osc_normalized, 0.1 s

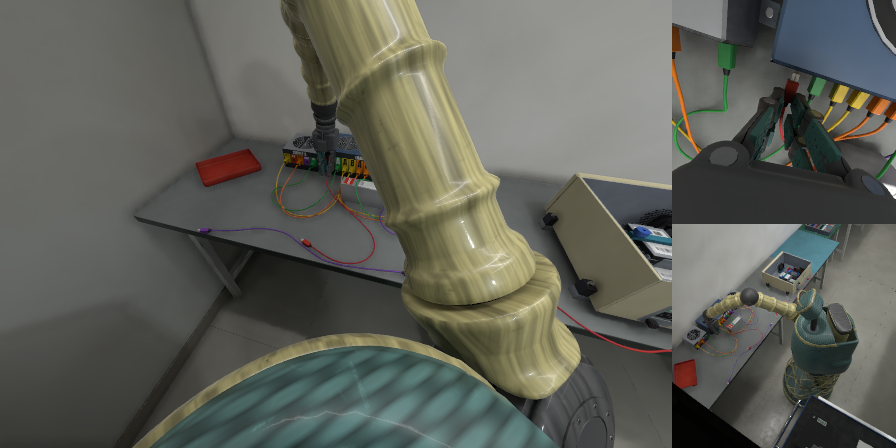R 790 -337 59, -1 1 -100, -68 -73 0, 12. Base. Head -27 46. Camera 121 -36 527, 62 -31 -72, -45 -89 0

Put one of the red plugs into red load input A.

[0.015, -0.011, -0.002, 0.000, 0.000, 0.000, 1.00, 0.000, 0.000, 0.000, 0.000, 0.000]
